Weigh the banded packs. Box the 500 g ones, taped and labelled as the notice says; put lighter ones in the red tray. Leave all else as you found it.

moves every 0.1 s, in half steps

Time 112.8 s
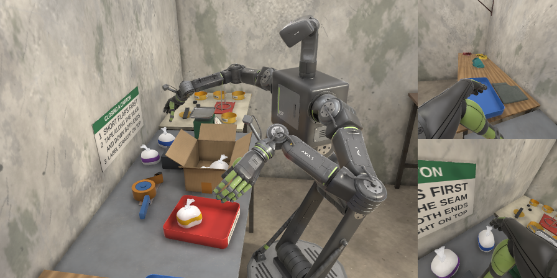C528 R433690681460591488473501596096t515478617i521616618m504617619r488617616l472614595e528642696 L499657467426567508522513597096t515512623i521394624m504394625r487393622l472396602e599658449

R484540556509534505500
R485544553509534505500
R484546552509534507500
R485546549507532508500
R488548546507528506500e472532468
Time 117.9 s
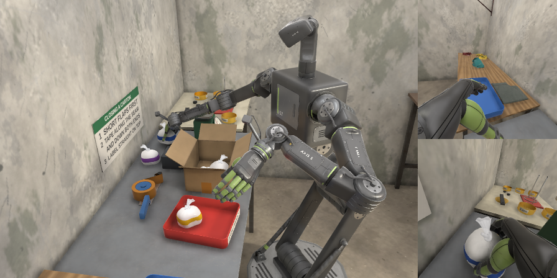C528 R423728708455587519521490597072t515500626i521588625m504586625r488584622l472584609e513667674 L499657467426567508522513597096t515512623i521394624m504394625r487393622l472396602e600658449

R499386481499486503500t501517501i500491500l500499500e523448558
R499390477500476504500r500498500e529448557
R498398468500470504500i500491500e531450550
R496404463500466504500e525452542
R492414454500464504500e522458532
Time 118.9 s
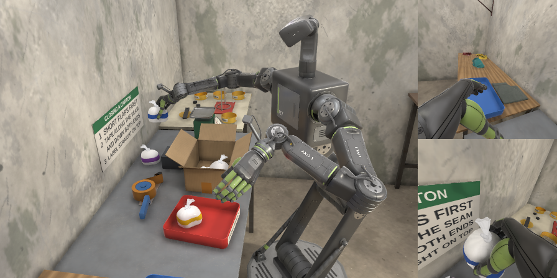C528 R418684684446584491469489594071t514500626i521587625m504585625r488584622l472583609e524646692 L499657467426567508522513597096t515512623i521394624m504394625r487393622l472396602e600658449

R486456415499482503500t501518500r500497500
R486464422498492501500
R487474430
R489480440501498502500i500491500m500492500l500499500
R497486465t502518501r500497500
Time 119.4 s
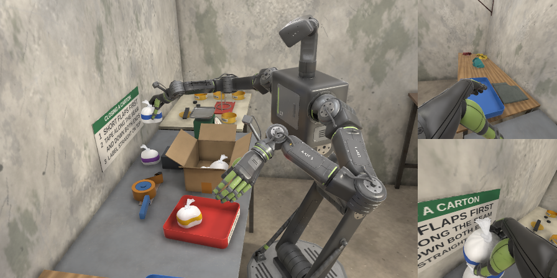C528 R414677665446583486461490591070t514501625i521587625m504585625r488583622l472583609e516651685 L499657467426567508522513597096t515512623i521394624m504394625r487393622l472396602e600658449

R502490488i500491500l500499500
Ri500491500m500492499r500497500l500499500
hold
hold
hold
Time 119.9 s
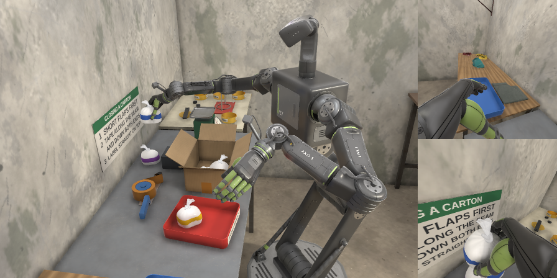C528 R413676663446583486460489591069t514501625i521585626m504584626r488582622l472582609e516652685 L499657467426567508522513597096t515512623i521394624m504394625r487393622l472396602e600658449

B500500498
B498502489
B495504475
B493507460
B491509448
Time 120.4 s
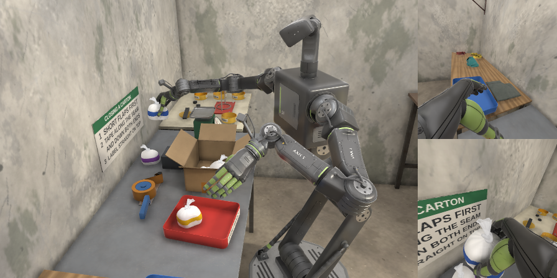C528 R424676677445583491468489594069t514501625i521585626m503583626r488582622l472582609e525652689 L492657474427567514530513594096t515512623i521394624m504394625r487393622l472396602e593658447

B489511438
B487512432
B487513428
B487513428
B488512429
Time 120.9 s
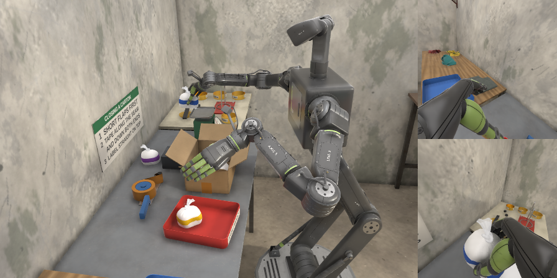C528 R464676713444583506494489599069t514501625i521585626m503583626r488582622l472582609e564652698 L477657499433567533554513583096t515512623i521394624m504394625r487393622l472396602e568658447

B489511436
B490510444
B492508456
B494505469
B497502483
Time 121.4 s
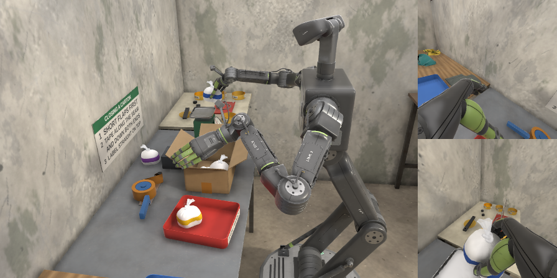C528 R493676729446583515510489599069t514501625i521585626m503583626r488582622l472582609e593652698 L471657516440567543567513573096t515512623i521394624m504394625r487393622l472396602e550658451

hold
hold
hold
hold
hold
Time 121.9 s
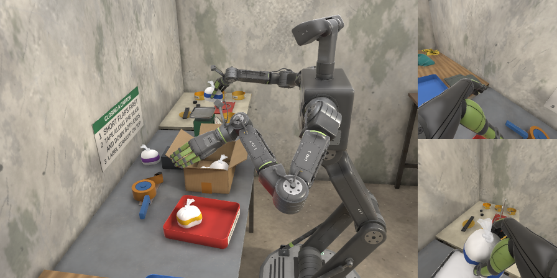C528 R494677730446583515511489599069t514501625i521585626m503583626r488582622l472582609e594652698 L470657518440567544567513573096t515512623i521394624m504394625r487393622l472396602e549658451

hold
R502494497
hold
R499496494
R486502479500498500500
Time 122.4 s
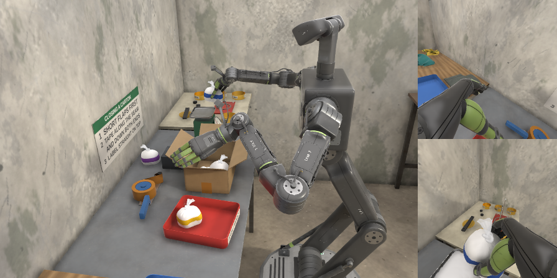C528 R494677730446583515511489599069t514501625i521585626m503583626r488582622l472582609e594652698 L471657518440567544567513573096t515512623i521394624m504394625r487393622l472396602e549658451

R468510460502496501500
R457524448502492504500
R453538443502488504500
R461544452502490504500
R473542463502492504500
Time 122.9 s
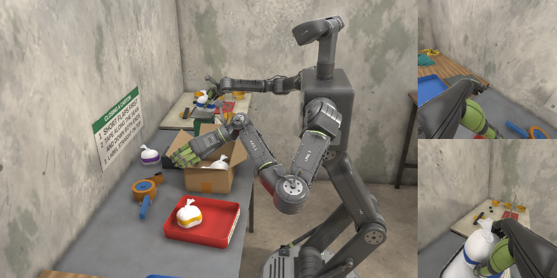C528 R482686717443581512504488599069t514501625i521585626m503583626r488582622l472582609e586659693 L470657517440567544567513573096t515512623i521394624m504394625r487393622l472396602e549658451

R486536479
R494532485
R499520492r500498499
hold
Rt502518500m501493499
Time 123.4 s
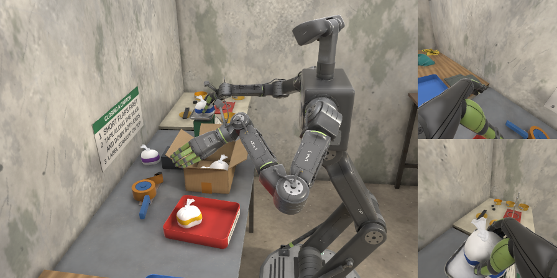C528 R480692715442581512502487599067t514502625i521585626m503583625r488584621l472582609e585663691 L471657517440567544567513573096t515512623i521394624m504394625r487393622l472396602e549658451

hold
hold
Rt502517500i499491499m500492499l500499500
R503494500500500500500
Rt502517500i499490499
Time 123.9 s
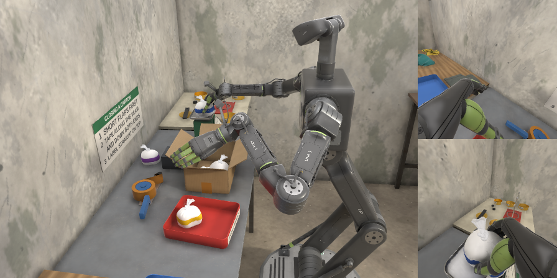C528 R481692715443581511502488599066t514503625i521585625m504583625r488584621l472581609e585663691 L471657517440567544567513573096t515512623i521394624m504394625r487393622l472396602e549658451

Rt502518500m500492499l500499500
R502498497
R502500497t502517500
Rt501507500i500501500m500502500r499506500l500508499
R501498498t501487497i500519497m500520498r499522498l500522494
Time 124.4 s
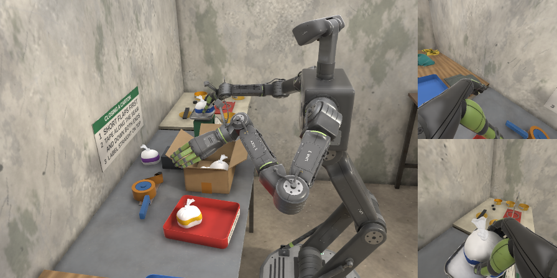C528 R481692715443581511502488599071t514502625i521589625m504586625r488587621l472585608e585663691 L471657517440567544567513573096t515512623i521394624m504394625r487393622l472396602e549658451

Rt500477494i500529493m500527497r500528496l499530488
Rt500478493i500526492m501529494l500524488
Rt499484493i500515494r500515495
Rt500493497i500505498m500508497l500505496
Rm500502499
